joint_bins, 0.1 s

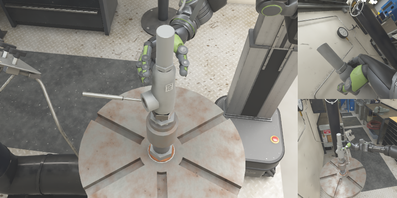R joints 163 -6 -54 111 -48 43 143, 515 -450 386, 96 27 -10, 27 -96 0, 61, tips 16 12 113, 25 88 112, 7 89 115, -11 89 111, -28 88 95. Torso joints 793. Camera 911 -417 868, -56 -9 -83, -14 99 -2

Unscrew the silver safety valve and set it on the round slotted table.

124 121 128 131 142 122 124 188 128 128 128 128 128 128 128 128 128 128 128 128 128 128 128 128
